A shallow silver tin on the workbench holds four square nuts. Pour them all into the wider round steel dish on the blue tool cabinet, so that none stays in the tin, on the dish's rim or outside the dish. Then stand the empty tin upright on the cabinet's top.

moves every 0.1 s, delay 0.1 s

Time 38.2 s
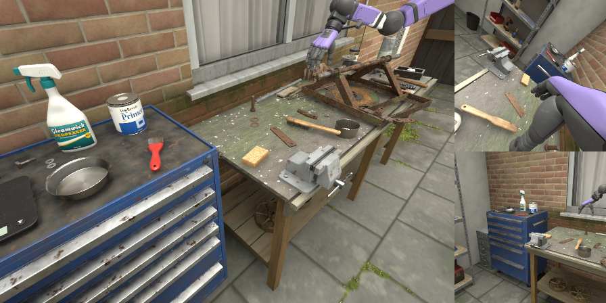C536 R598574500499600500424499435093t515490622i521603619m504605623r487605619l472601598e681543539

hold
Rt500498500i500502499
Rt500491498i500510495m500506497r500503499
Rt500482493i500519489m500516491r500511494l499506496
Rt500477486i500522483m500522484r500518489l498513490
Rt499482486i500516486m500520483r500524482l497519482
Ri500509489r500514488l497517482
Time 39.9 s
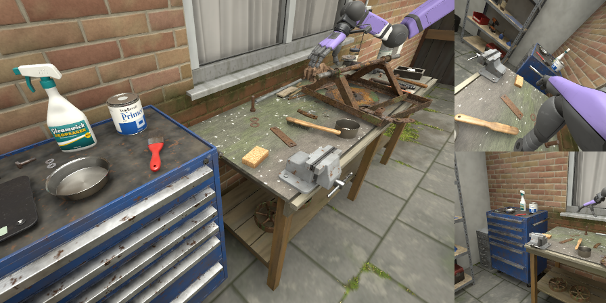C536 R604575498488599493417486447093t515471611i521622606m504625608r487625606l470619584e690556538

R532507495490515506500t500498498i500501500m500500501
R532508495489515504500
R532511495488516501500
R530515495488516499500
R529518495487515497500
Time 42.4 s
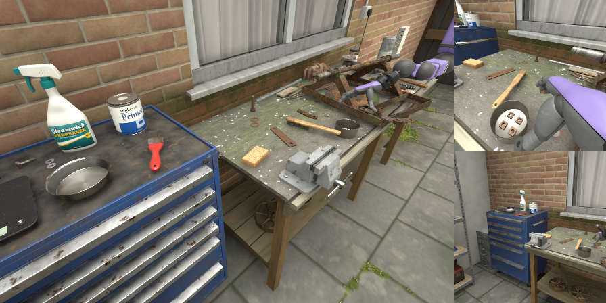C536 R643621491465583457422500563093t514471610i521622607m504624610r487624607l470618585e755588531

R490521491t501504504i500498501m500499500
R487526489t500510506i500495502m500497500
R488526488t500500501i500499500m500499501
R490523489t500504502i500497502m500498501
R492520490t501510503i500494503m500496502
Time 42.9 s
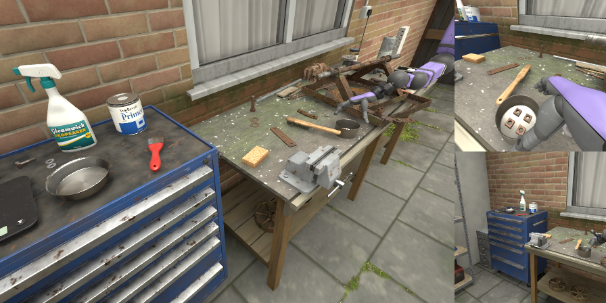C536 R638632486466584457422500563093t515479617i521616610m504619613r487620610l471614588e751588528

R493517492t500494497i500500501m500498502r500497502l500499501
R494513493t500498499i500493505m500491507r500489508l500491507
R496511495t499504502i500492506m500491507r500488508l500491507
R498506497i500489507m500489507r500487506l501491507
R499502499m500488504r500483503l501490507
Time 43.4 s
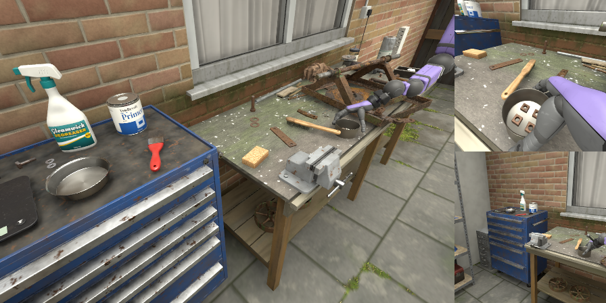C536 R635640482465583457422500563093t515484620i521607617m504608621r488608618l471605595e746587524

Rt500500501i500503498m500488501r500487501l501491506
Rt501491495i500503498m500489500r500495500l500492504
Rt501505500i500492503m500500501r500502500l500498501
Rt501521503i500484505m500500501
R500499500t501531505i499480505m500496501r500502500
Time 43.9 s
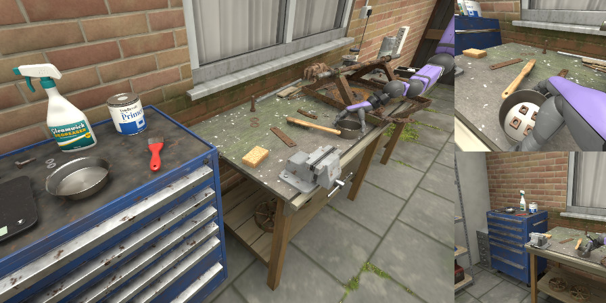C536 R635640482465583457422500563093t515484619i521605619m504598623r488598620l472596601e746587524

R500493501t501527503i499482504r500500499
R499484501t500526502i499476505m500489500r500496500l500497502
R498472502t500526501
R495462504
R492454509
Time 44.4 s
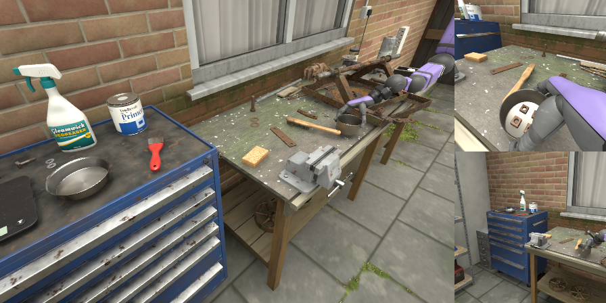C536 R634632483465583457422500563093t516490621i522605619m504598623r488596620l472595602e746587525

R488449513
R485448517500501500500
R481450521
R479453525500501500500
R477455528500501500500
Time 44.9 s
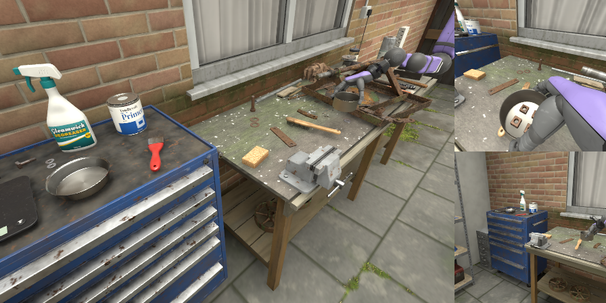C536 R627606491465583457423500564093t516490621i522605619m504598623r487596620l472594602e740585522

R475457529500502500500
R473459531
R473462533
R473465534501501500500t499525501m501490500
R475470530501502500500
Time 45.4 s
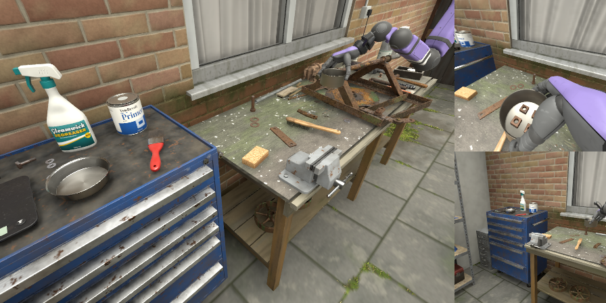C536 R613585507464583458424500565093t516490621i522605619m504598623r487596620l472594602e722579519

R479476525
R485484519
R490489513
R495494506
hold
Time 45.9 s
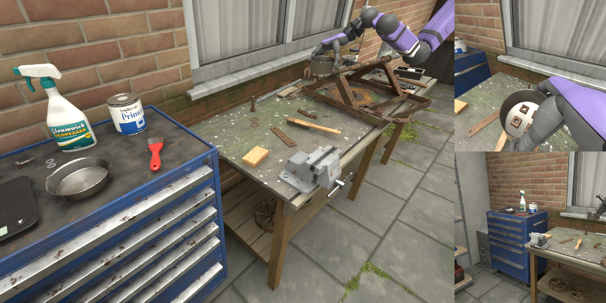C536 R604575517463584459425500566093t515490621i522605619m504598623r487596620l472594602e709572520

hold
hold
hold
Rt500524502i498475505r500498500 B503500500
B508500500
Rr500496501 B514500500
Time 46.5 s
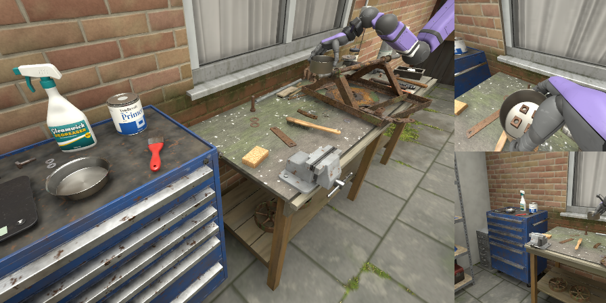C536 R603575517463584459425500566093t515489621i522604619m504598623r487595620l472594602e708571520

B519500500
B525500500
B530500500
Rt500525502i498477505r501499500 B535500500
B540500500
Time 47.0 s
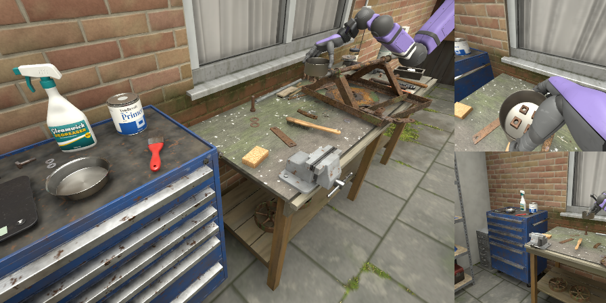C536 R594575509463584459425500566093t515488621i521604619m504597623r487594620l472594602e700571513

R499500500i499478505 B546500500
B550500500
B554500500
B558500500
B562500500
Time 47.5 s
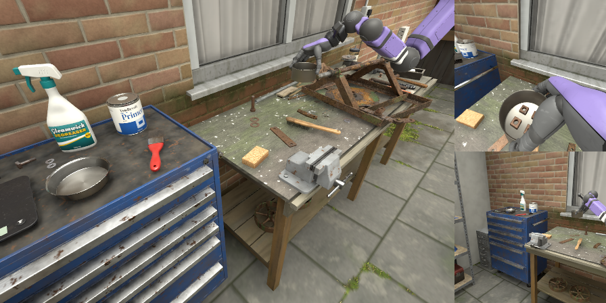C536 R575575492463584459425500566093t515488621i521603619m504597623r488594620l472594602e682571497

B565500500
B567500500
B570500500
B573500500
B574500500
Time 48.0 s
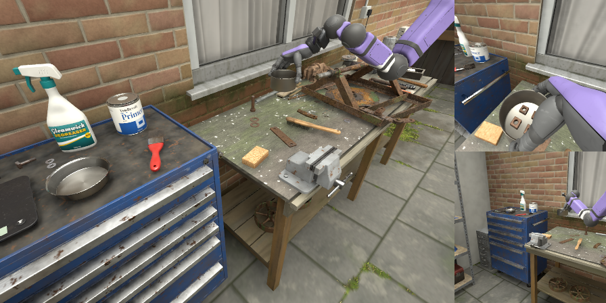C536 R548575469463584459425500566093t515488621i522603619m504597623r488594620l472594602e656571475

B575500500
Rt500524502i498479504m501491501r500498500 B576500500
B577499500
B577499500
B577500500
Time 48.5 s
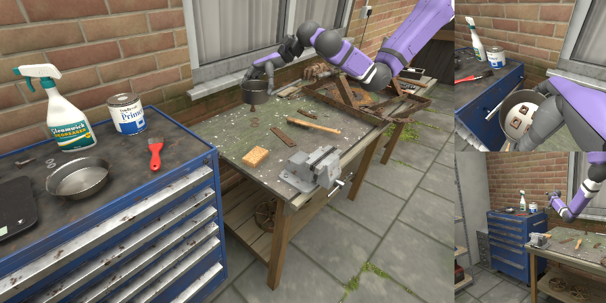C536 R518575443463584459425500566093t515488621i521603619m504597624r488594620l472594602e626571449

B576501500
B574500500
B573499500
B571500500
B568500500
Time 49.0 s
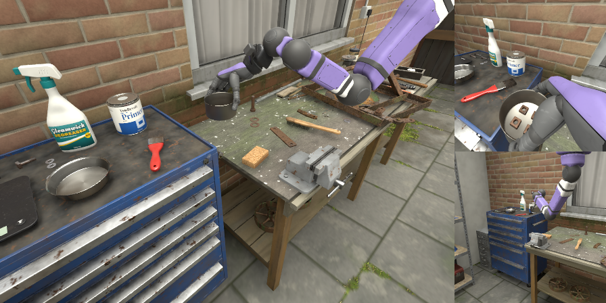C536 R488575418463584459425500566093t515488621i521603619m504597624r488594620l472594602e596571423

B565500500
B562500500
B559500500
B555500500
B550500500
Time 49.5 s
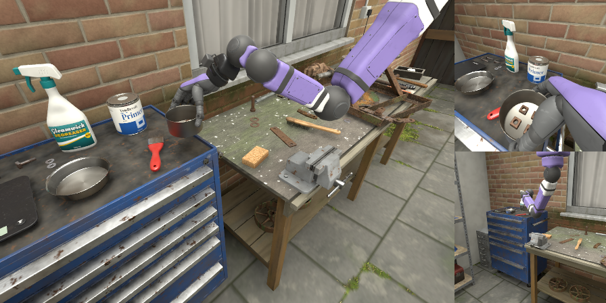C536 R461575394463584459425500566093t515488621i521603619m504597624r488594620l472594602e566571397

B546500500
B541500499
B536500500
B531500500
B526500500
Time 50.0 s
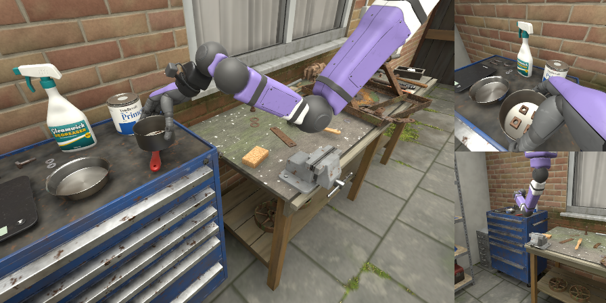C536 R445575380463584459425500566093t515488621i521603619m504597624r488594620l472594602e550571383

B520500500
B514500500
B509500500
hold
hold
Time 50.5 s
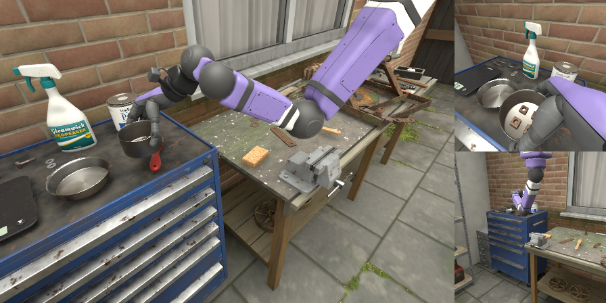C536 R440575376463584459425500566093t515488621i521603619m504597624r488594620l472594602e545571379

hold
hold
R499500500
R494499501502499500500
R487499501505498500500
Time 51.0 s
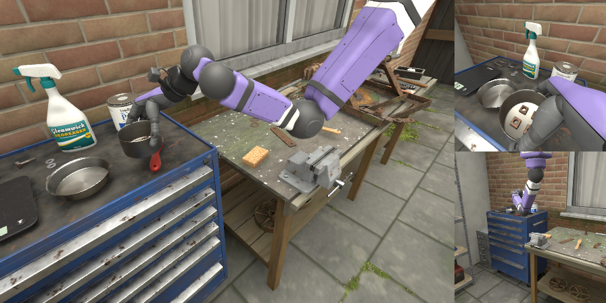C536 R440575376464584459425500566093t515488621i521603619m504597624r488594620l472594602e545571379

R478498502508496500500
R472498502511494500500
R466497503514493501500
R462497503517492501500
R462497502518491501500
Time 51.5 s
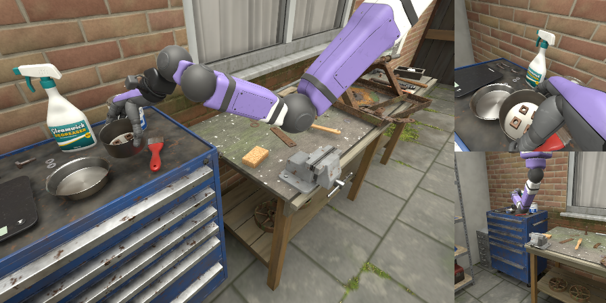C536 R426574377466590473419487558093t515488621i521603619m504597624r488594620l472594602e539567379

R464497501518491501500
R467498501517491501500
R468498500517491501500i500478504r499498500
R471499500518491501500
R473499498518492501500
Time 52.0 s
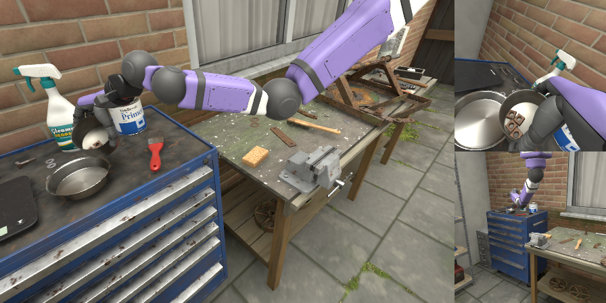C536 R408573378467594497412470537093t516488621i521603619m504597624r487593620l472594602e528557377

R476499498518492501500
R478499497518491501500
R481500497518491500500
R483501496517491500500
R485500496517491501500
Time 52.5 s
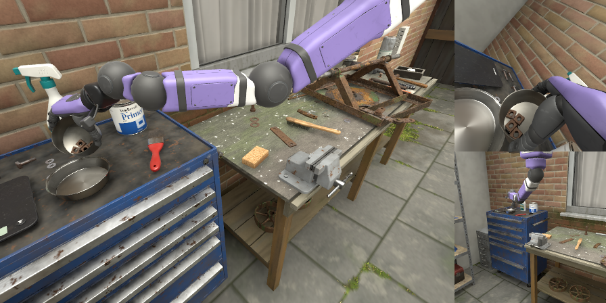C536 R397573377464591523409461511093t516488621i522602619m505597624r487593620l472594602e521546375

R488502496518491501500
R490501495518491501500
R492501494517491500500t499524501m500490500r501499500
R495502494517492500500
R497502493517492501500
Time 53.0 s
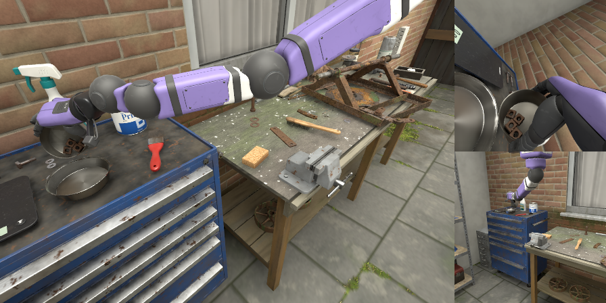C536 R390574375457578546410461481093t516488621i522603619m505597624r487593620l472594602e518539371

R500504492518491501500
R501505493518491500500
R502505492517491500500
R502504493516492500500
R503505494515492500500
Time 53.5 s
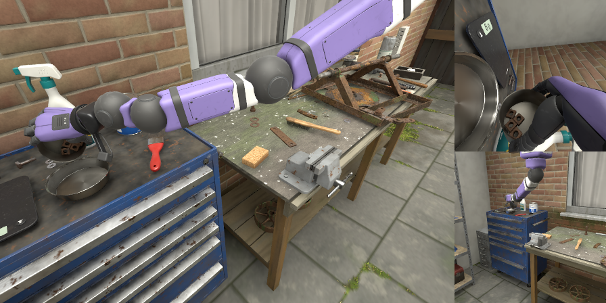C536 R391575372448562559415468458093t516488621i522603619m505597624r487593620l472594602e520542370

R502504494514493500500
R502503494513494501500
R502504495512494501500
R502504496511494500500
R502503497511494500500
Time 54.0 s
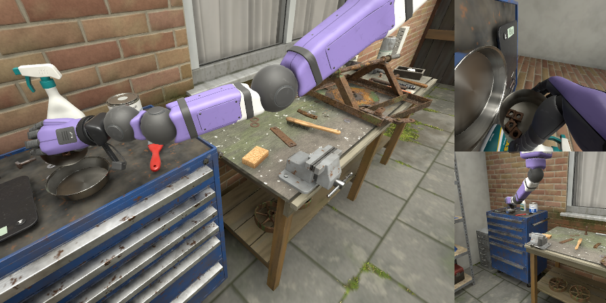C536 R392577369440546565421479442093t516488621i522603619m505597624r487593620l472594602e523547370

R502502496511495500500
R503503497511495500500
R502501496510495500500
R503501497510495500500
R502500497510495501500t498524501i498479504m499490500r502499500
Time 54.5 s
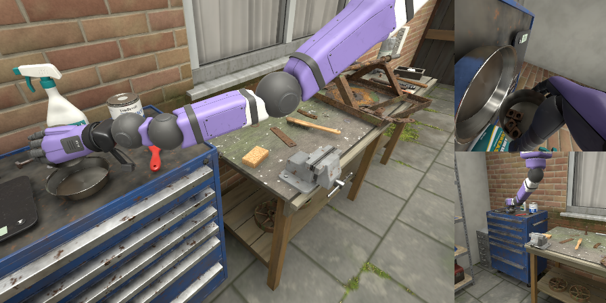C536 R393578368434533567427491432093t516488621i522603619m505597624r487593620l472594602e525551370

R503501498511494501500
R503502498511494500500
R503502498511495500500
R502500497510495500500
R503502498510495500500
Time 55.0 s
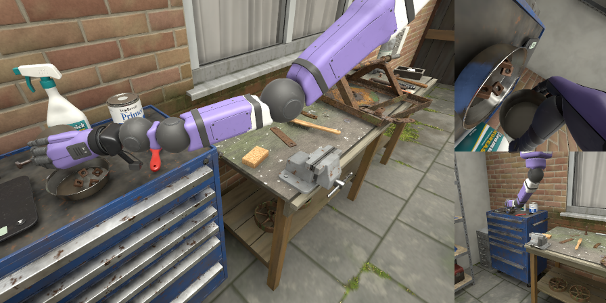C536 R394578366426518565435506424093t516488621i521603619m504597624r488593620l472594602e529556372

R503501499510495500500
R503501499510495500500
R503501500508496500500
R502501500506497500500
hold
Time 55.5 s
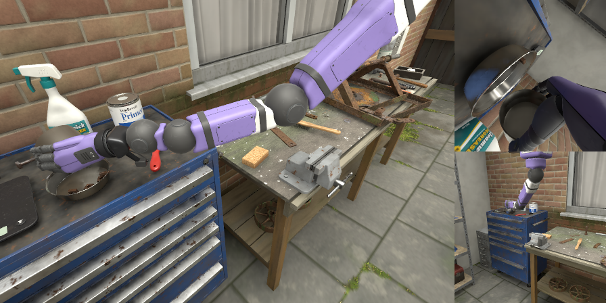C536 R395578366422508561440517422093t516488621i521603619m504597624r488593620l472594602e531559374

hold
Rt497523501r500498501
hold
Rr500496501
R500500500498501501500
R500499500496502502500r500498500
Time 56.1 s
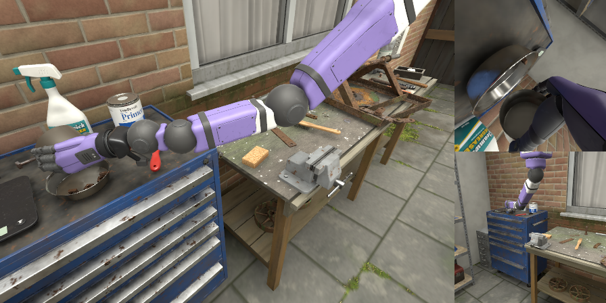C536 R395578366421507561441518421093t515488621i521603619m504597624r488593620l472594602e532559374

R499498499493504502500
R499497499490506502500
R499496499487508503500
R500494500485509504500
R500493501484509504500
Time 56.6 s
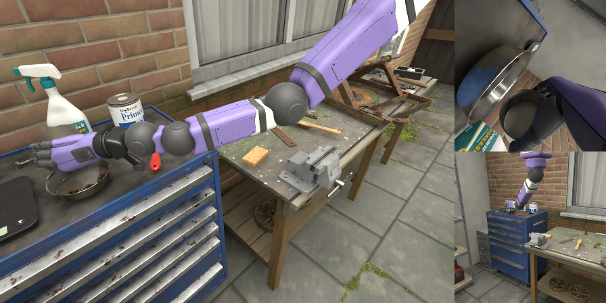C536 R395577366426514566434505425093t515488621i521603619m504597624r487593620l472594602e530557372

R501493503484510504500
R502493504484510504500
R502493504484510504500
R503495506484509504500
R503495507484509504500
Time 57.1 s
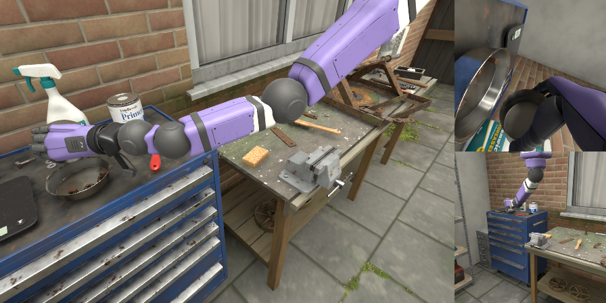C536 R396574367437530571423480440093t515488621i521603619m504597624r487593620l472594602e528553367

R504497508484510504500
R504498508484510504500i500478504r501497500
R505498509484510504500
R506498511484510504500
R506498511484509504500
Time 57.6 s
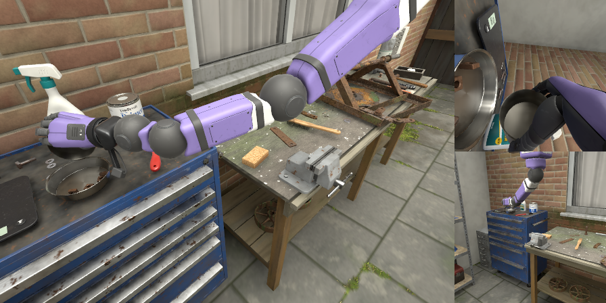C536 R399573372446548570416459463093t515488621i521603619m504597624r488593620l472594602e527550365

R506498512484509504500
R506499513484510504500
R506498513484510504500
R506498513484510504500
R507499513484509504500
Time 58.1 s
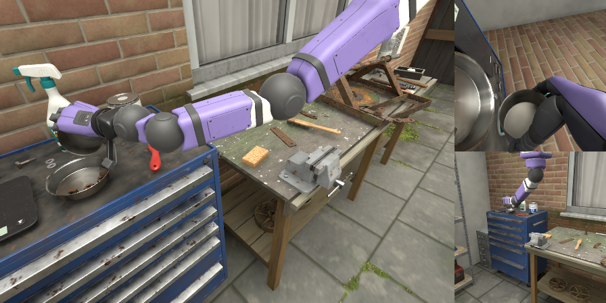C536 R402573378454564561416447492093t515488621i522603619m504597624r488593620l472594602e527550366

R507499513484509504500
R508499513484510503500
R507498513484510504500
R506498513484509504500
R507500514484509504500
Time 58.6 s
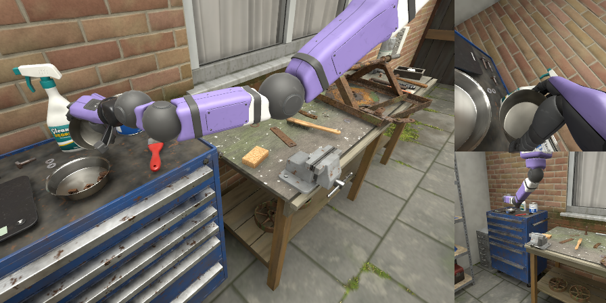C536 R406573384459578547421444523093t515488621i522603619m504597624r488593620l472594602e526550367

R507499513484510504500
R506498512484510504500
R506499512484509503500
R506499512484509504500
R506500511484510504500
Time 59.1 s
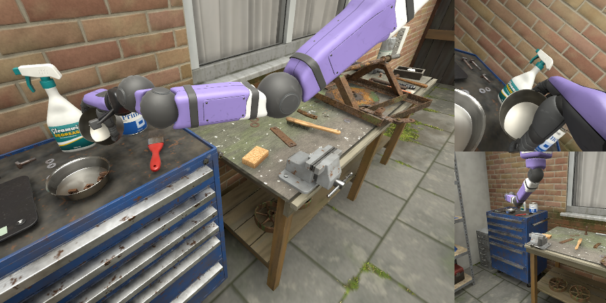C536 R409573391460587527431452554093t515488621i522603619m504597624r488593620l472594602e526551371

R506501510484510504500t499523501i499479504m501490500r500497501
R505502510484509504500
R505507510484509503500
R504509509484510503500
R504512506484510504500
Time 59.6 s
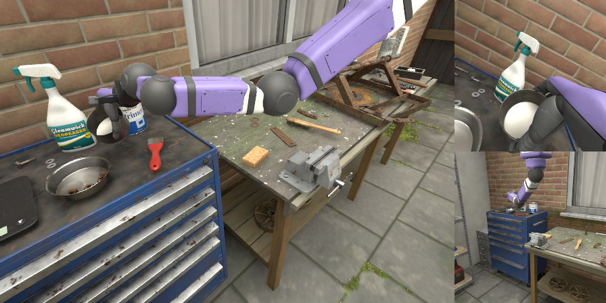C536 R412575396457590508445468577093t515489621i522603619m505597624r488593620l472594602e525551374

R504514505484509504500
R503517505484509504500
R502517505484509504500
R502518503484509504500
R501518502486508503500
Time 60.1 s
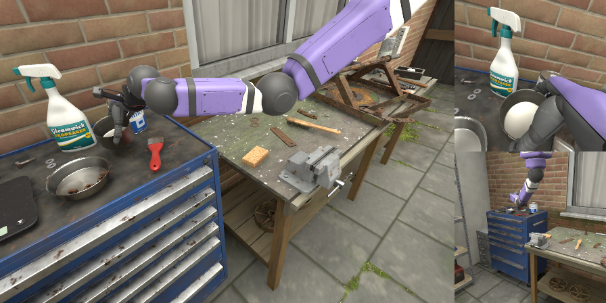C536 R413582397452587491460487591093t515489621i522603619m505597624r488593620l472594602e526553377

R500522501491505502500
R501526500496502501500
R501524500499501500500
R500515500t500523501
R499507500
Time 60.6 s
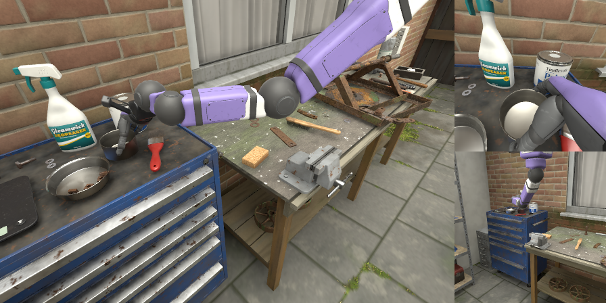C536 R413594398448584482468500595093t515489621i522603619m505597624r488593620l472594602e528556380

R501503500
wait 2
R501502500500500500500t498518502i499484504m500493501r500498500
Rt499506501i500495502m500498500r500499500
Rt500499500i500500499m500501500r500501500l500501500
Rt500498499i500501499m500502500r500502500l500502499
Rt500497498i499504498m500503500r500504500l500503499
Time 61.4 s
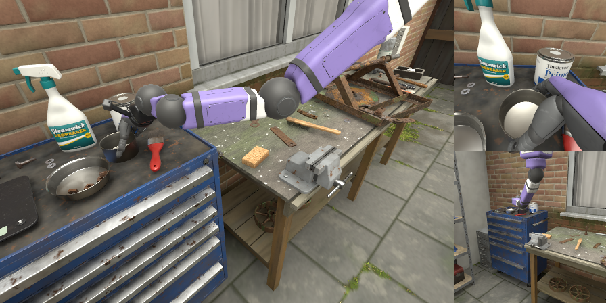C536 R413595398448583482468500595093t517487621i522606618m505598624r487594620l472594602e528557380

Rt499497497i500506496m500504500r500504500l500504498
Rt499491495i499511493m500514494r500518494l500510494
Rt499494497i499505496m500514494r500517494l500514491
Rt496498499r500514494
Rt499501500
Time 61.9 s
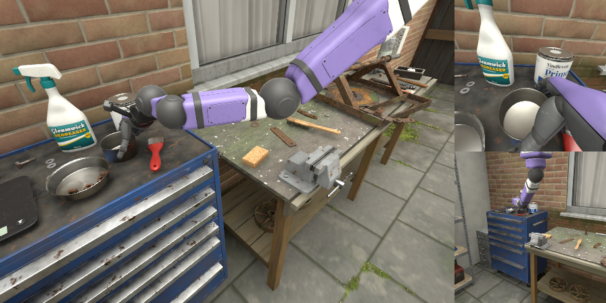C536 R413596398448583482468500595093t516479616i521615612m504613619r487612615l472607595e528557380

R499499500t499497499i500503498m500505496r500506496l500505495
R499493500r500505497
R500485500
R500476499
R500470500
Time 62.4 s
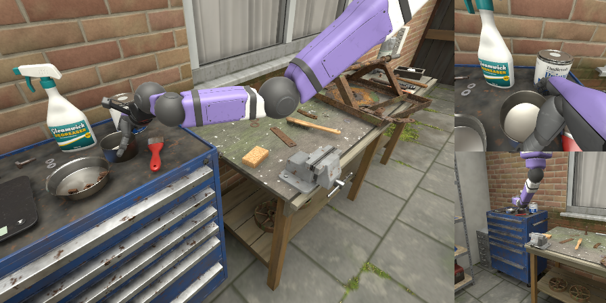C536 R413593398448583482468500595093t515476616i521617611m504618614r487619611l472614589e528556380

R499463500
R499460500
R499461499
R500464500
R500473500
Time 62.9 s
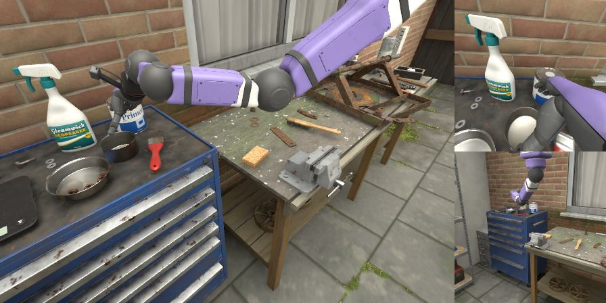C536 R413572398448583482468500595093t515476616i521617611m504619614r487619611l471614589e522548377

R500482500
R500491500
hold
R500500500
hold
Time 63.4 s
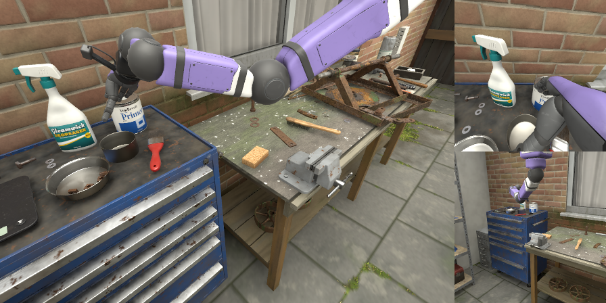C536 R413565398448583482468500595093t515476616i521617611m504619614r487619611l471614589e520545376

hold
hold
hold
hold
hold
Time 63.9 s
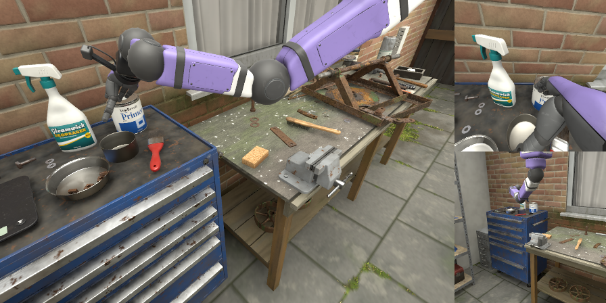C536 R413566398448584482468500595093t515476616i521617611m504619614r487619611l471614589e520545376

hold
hold
hold
hold
hold
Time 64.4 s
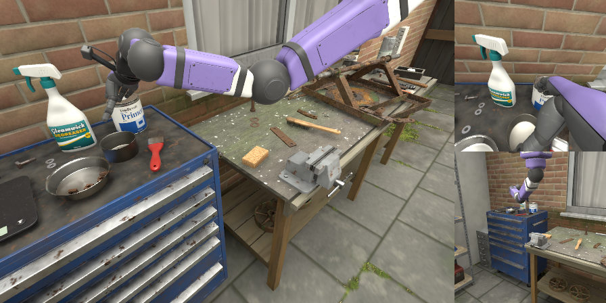C536 R413566398448584482468500595093t515476616i521617611m504619614r487619611l471614589e520545376

done
